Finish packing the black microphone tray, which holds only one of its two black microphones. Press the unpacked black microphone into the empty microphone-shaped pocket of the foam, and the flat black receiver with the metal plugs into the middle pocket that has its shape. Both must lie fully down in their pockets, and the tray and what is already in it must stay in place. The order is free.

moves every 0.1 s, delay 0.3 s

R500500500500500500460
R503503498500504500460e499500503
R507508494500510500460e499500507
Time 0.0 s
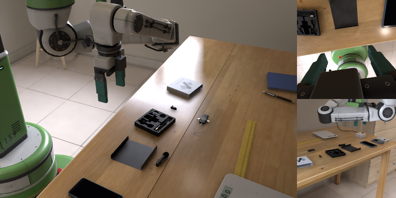C533 R472625456500600500458500409094e514602517

R513515489499518501500e496496513
R520521485498527501500e494491518
R524525483498533500460e495493513
R526527481498536500460e498499509
R526528480497537500460e498501503
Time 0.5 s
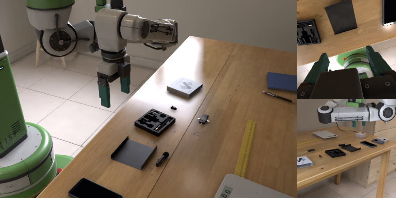C533 R477631452499600499437498422077e513601522

R526528481497537499467e499504500
R526528481497537499500e500503497
R526529481497537499500e501507495
R525528481496537499500e501510494
R524529481496537499500e501514492
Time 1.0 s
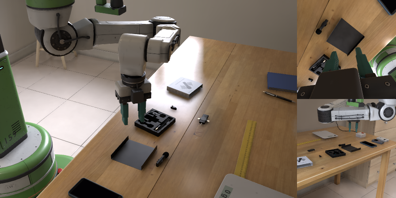C533 R491646442497600497403497478032e512601523

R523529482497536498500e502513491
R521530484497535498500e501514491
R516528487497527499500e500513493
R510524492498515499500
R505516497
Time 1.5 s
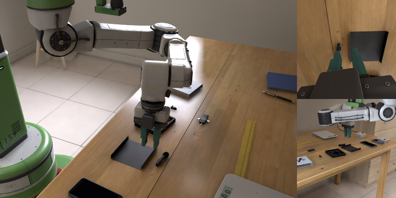C533 R503662433495600494409498542026e513608518

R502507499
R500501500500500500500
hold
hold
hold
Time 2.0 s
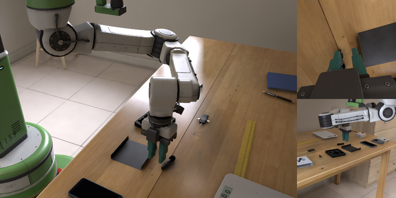C533 R506669430495600493416500554026e513611517

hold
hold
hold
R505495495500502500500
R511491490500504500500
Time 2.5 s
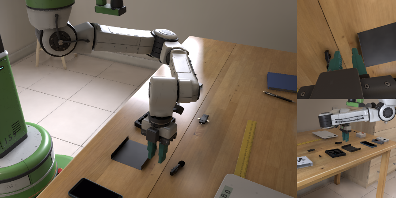C533 R506669430495600493416500554026e513611517

R517487484500505500500
R521484481500506500500
R519485483500506500500
R514490487499505499500
R507495493
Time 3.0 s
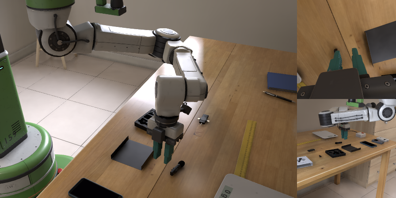C533 R512664425494600493420499560026e515608511

hold
hold
hold
R500502500
R500508500e501505499
R499515500e501513499
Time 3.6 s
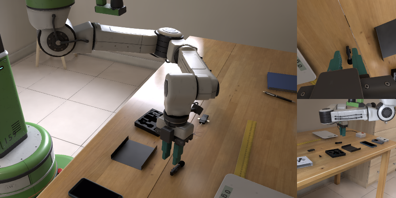C533 R516661421495600493422500563026e516606508

R499518500e500518499
R500514500e500515500
Re500508500
R500502500
hold
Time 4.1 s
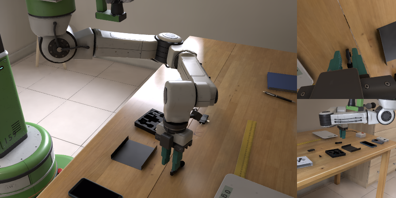C533 R516668421495600493422500563026e516612508

hold
hold
hold
R500508501
R499516501
R499517500
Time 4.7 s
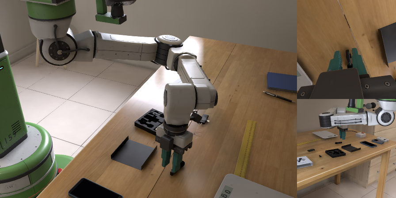C533 R516669421495600493422501563026e516613508

R500513500501501500500
R500508500
R500503500500500500500
hold
hold
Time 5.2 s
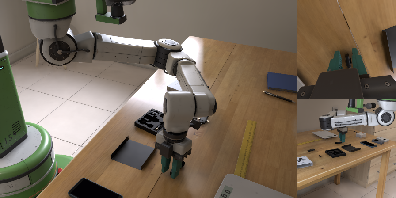C533 R516676421495600494423500564026e516617507

hold
R500499500500500500474
hold
hold
hold
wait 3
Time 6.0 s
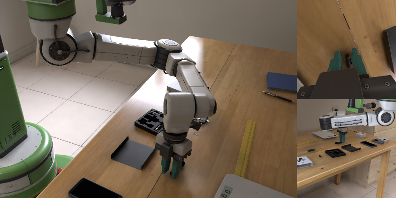C533 R516676421495600493423500563016e516617508

hold
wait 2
R499491500500501500500
R499481502500503500500
R495473511500511500500
R491473523501521500500e498481520
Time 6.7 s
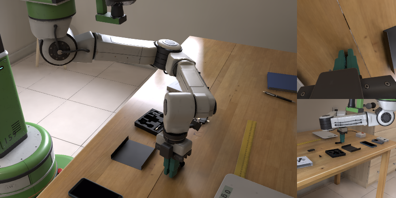C533 R516675421495600493423500564008e516617508

R486482536501527500500e493485530
R482493544501529500500e488493537
R480500548501530500500e484498541
R480500548501530501500e482496541
R481501548501530501500e479502539
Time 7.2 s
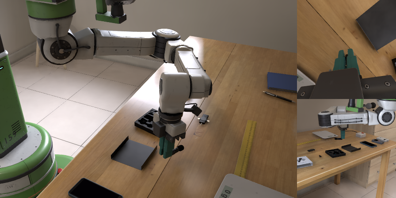C533 R511665435493600496451500587008e513610520

R481501548501530502500e476505539
R480500548501530502500e473502540
R480500549501530502500e469503539
R481500548501530502500e466505539
R481501548500530503500e462502537
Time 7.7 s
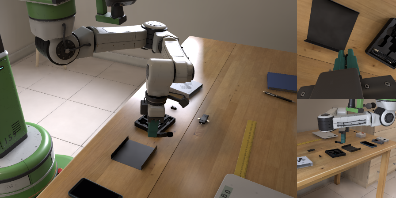C533 R500665460491600502504498600008e501610541

R482502545500528503500e460504536
R484504540500525503500e463496531
R489507527501518502500e476493520
R494509516501510501500
R498507506500504501500
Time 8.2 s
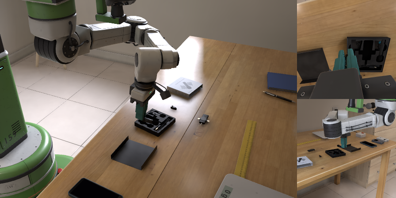C533 R491666484489599507552500585008e482611561

hold
hold
hold
R500501500
R500503499
R500505499
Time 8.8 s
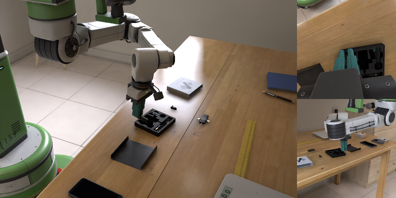C533 R489669488489599508560500580008e478611564

R500505500
R500505500
R500505500
R500505500
R500505500
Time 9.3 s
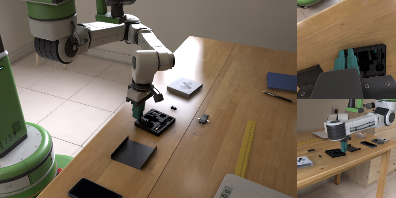C533 R489671488489599508560500580008e478612564

R500504500
hold
hold
hold
R499499500500500500510
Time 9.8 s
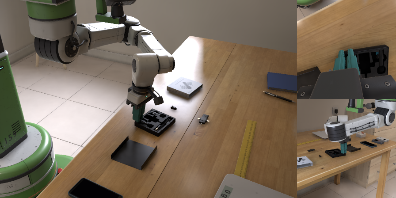C533 R489673488489599508560500580008e477614563

R499499500500500500505
R500500500
hold
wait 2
R500498499
R502497498
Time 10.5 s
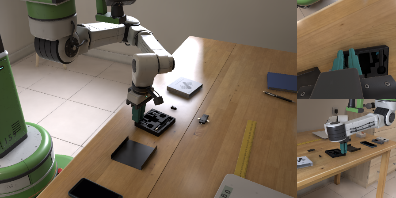C533 R489673488489599508560500580013e477614564

R504496497500500500487
R506497496
R506499496
R506501496
R504503497
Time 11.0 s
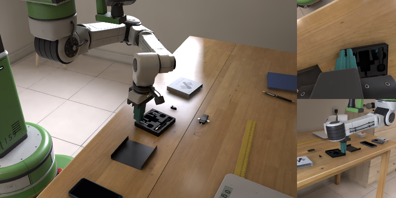C533 R491672487489599508560500580000e479613562

R502504498
R500505499
R500504500
R500503500
hold
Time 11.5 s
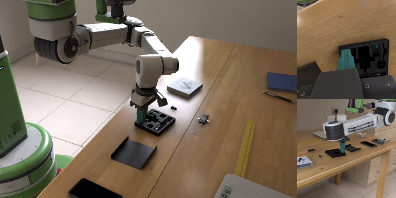C533 R493674486488599508560500580000e481614561

hold
R501493500500498499538
R503484501500495499500
R513480503501485498500
R526484506502475497500
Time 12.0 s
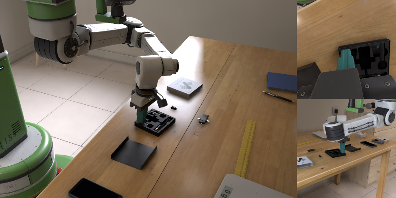C533 R493673485489599508559500581000e481614561

R536491507502469496500
R540497508502467496500
R542500508501466496500e503498498
R542500509501466495500
R542500509501467495500
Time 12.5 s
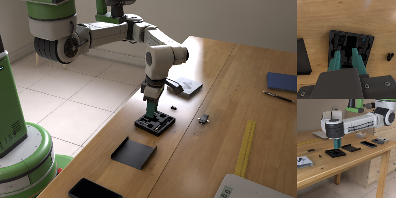C533 R507667488491599506519496598034e481611561

R542501509501467496500
R542500508500467496500
R542500508500466496500
R543500509500466497500e511500491
R542501509500467497500e512499490
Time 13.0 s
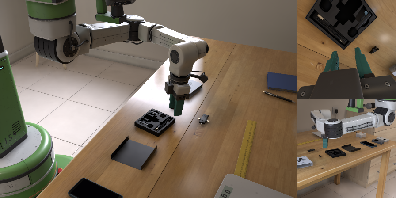C533 R529667493495600503459495591038e485612559

R540501508499468497500e511502490
R537503507499471497500e511504489
R527507505500478498500e508505491
R516509503500486498500e505505494
R507506501e501504498
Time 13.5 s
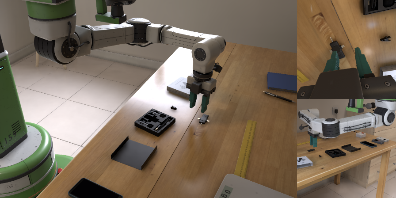C533 R550668497498600500415499553038e491613553

hold
hold
R500500500500500500500
hold
hold
R499508499
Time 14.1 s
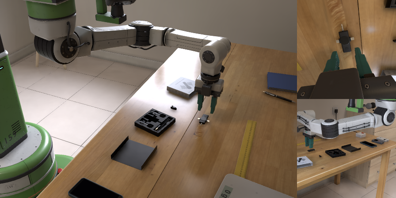C533 R555670498500600500409500541038e492614552

R498516498
R498518499
R499513500
R500507500
hold
hold
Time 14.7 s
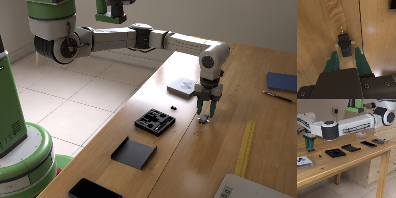C533 R554676498500600500409500541038e491618551

hold
hold
R500500500500500500472
hold
hold
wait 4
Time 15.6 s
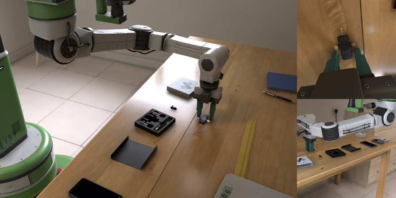C533 R554677498500600500409500542028e491618551

hold
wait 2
R500491500500499500500
R498481500500497500500e501488503
R490473499500489500500e497486507
R479473499500479500500e491490511
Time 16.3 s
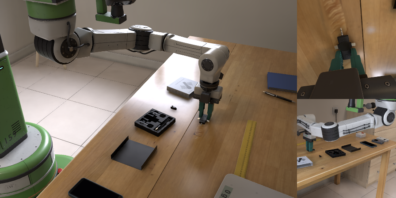C533 R554676498500600500409500541021e491618551

R466482497500472500500e484498515
R457493496500470500500e480506516
R452499496500469501500e478509516
R451500496500469501500
R451501496500469501500
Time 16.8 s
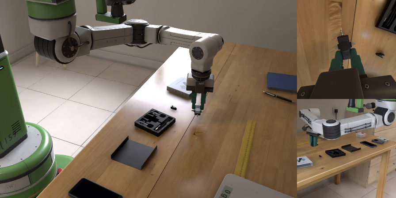C533 R541666497501600500400501505021e485615557

R451501496499469501500e478498515
R451501496499468501500e479495514
R451501497500468501500e479502512
R455504496500471501500e481505510
R460506497500474501500e484496510
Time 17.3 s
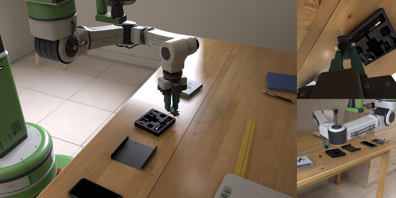C533 R516666495501600500413501450021e474617565

R473510497500482501500e490497506
R486512499500490501500e493503503
R495509499499496501500e496505500
hold
hold
